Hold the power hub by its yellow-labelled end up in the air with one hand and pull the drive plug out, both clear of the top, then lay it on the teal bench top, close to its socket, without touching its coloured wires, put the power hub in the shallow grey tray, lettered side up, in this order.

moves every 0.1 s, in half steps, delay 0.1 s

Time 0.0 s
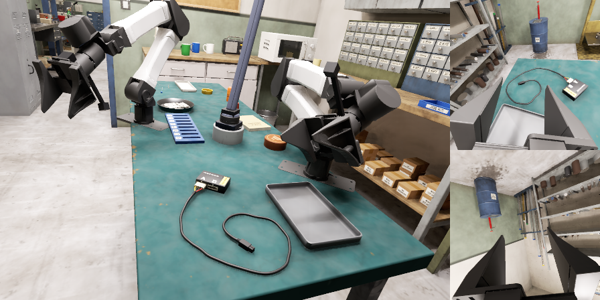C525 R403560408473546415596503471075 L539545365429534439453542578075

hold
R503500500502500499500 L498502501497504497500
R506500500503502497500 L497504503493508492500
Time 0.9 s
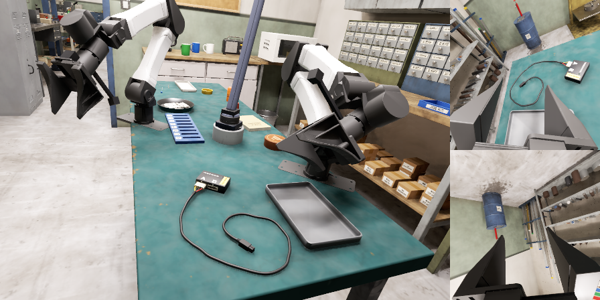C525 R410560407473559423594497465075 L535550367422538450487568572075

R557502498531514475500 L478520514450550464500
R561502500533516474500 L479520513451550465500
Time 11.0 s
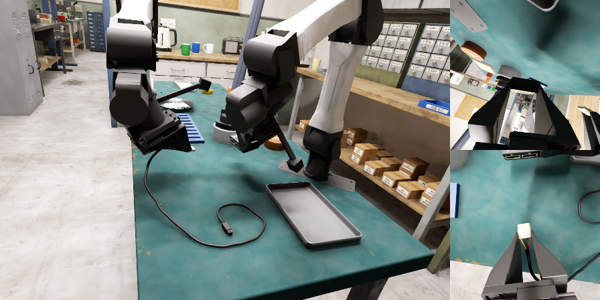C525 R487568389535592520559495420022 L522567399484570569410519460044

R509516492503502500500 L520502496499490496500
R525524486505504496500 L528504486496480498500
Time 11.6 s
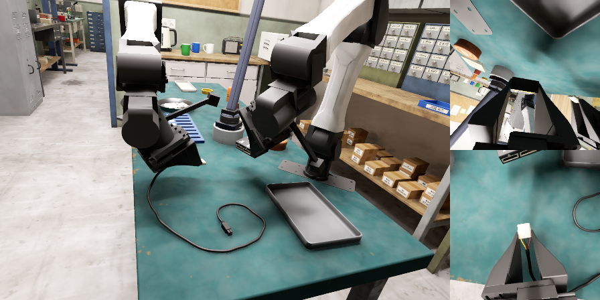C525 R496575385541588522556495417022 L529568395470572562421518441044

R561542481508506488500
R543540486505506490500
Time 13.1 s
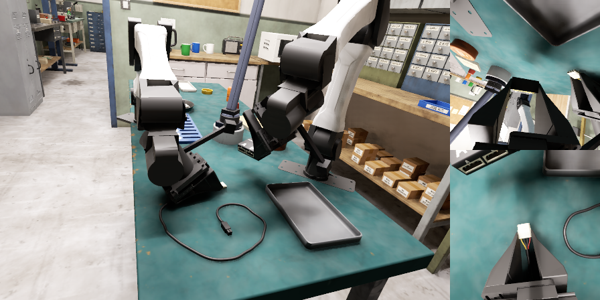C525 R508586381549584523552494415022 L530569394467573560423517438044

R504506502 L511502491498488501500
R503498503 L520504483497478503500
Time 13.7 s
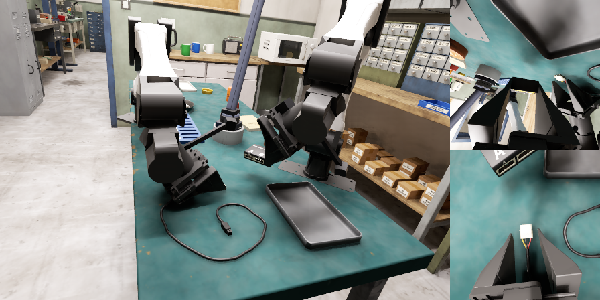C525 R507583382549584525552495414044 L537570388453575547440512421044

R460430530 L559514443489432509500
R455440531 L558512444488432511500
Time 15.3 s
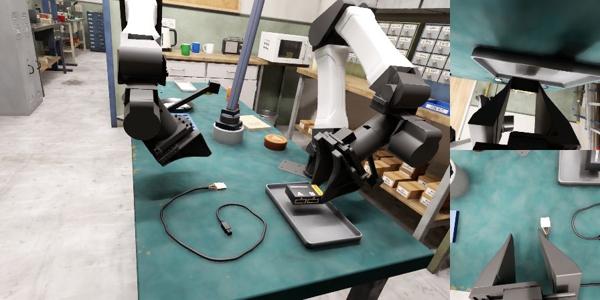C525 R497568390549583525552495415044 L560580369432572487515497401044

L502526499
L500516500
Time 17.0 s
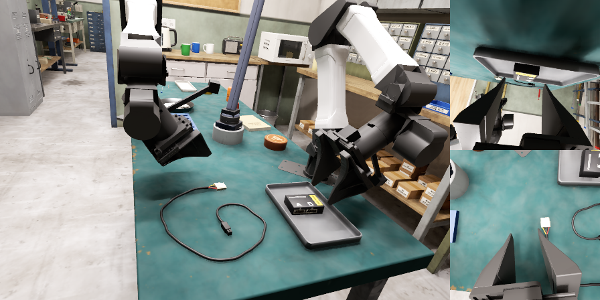C525 R497568390549583525552495415044 L561576369432572487515497401066

L517448504
L511468504
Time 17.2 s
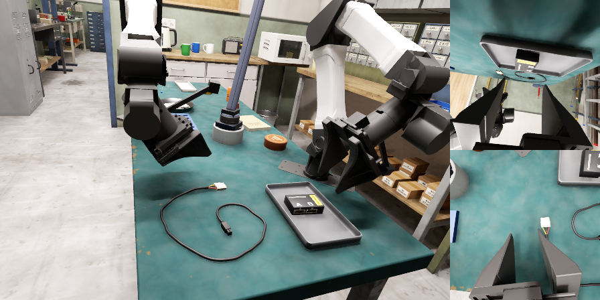C525 R497568390549583525552495415044 L563569370432572487515497401066

L507484502
hold
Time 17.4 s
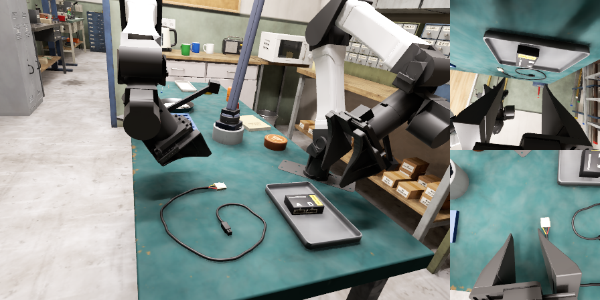C525 R497568390549583525552495415044 L564567370432572487515497401066

hold
hold
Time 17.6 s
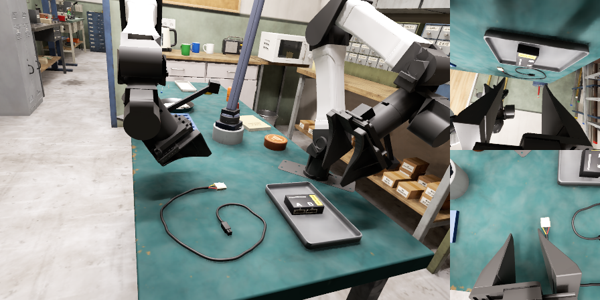C525 R497568390549583525552495415044 L564566370432572487515497401066

hold
hold
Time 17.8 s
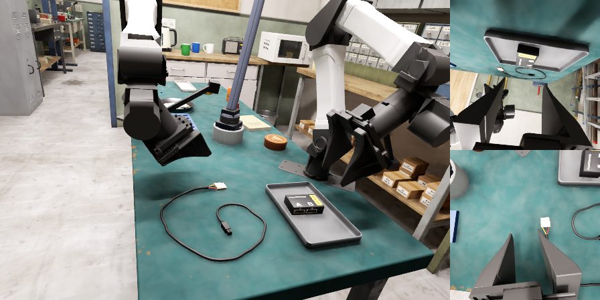C525 R497568390549583525552495415044 L564566370432572487515497401066

hold
hold
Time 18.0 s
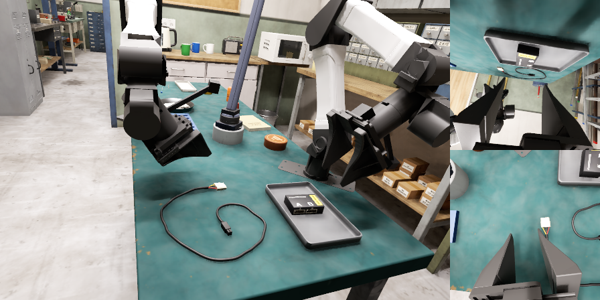C525 R497568390549583525552495415044 L564566370432572487515497401066

hold
hold
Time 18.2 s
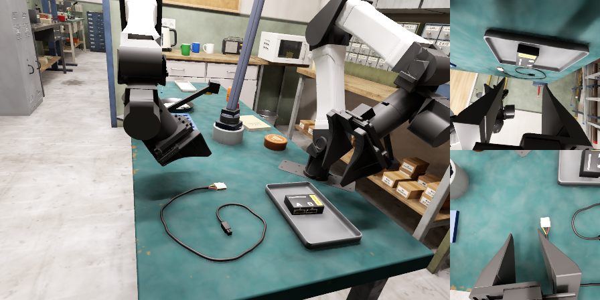C525 R497568390549583525552495415044 L564566370432572487515497401066

done
